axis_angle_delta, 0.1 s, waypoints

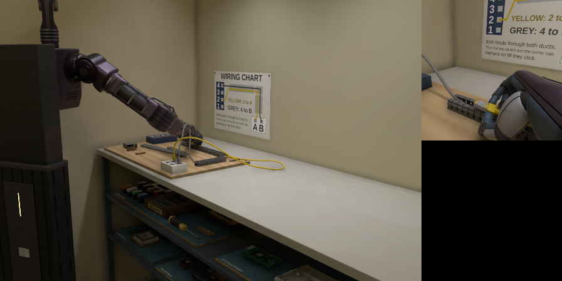R 556 -349 882, 53 46 -72, 83 -47 31, 6, tips 14 22 91, 16 46 91, 5 36 62, -8 34 55, -18 33 50. Base. Camera -1242 -1100 1287, 92 33 -20, 34 -94 0

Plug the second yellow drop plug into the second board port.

position: 0.0 0.0 0.0; rotation: -0.49 -0.66 0.57 0.9; gripper: 0.0; thumb: 0.1 0.8 -0.3; index: 0.2 -0.7 -0.4; middle: 0.0 0.0 -0.3; ring: 0.0 0.0 -0.3; little: 0.0 0.0 -0.2
base: 0.0 0.0 0.0
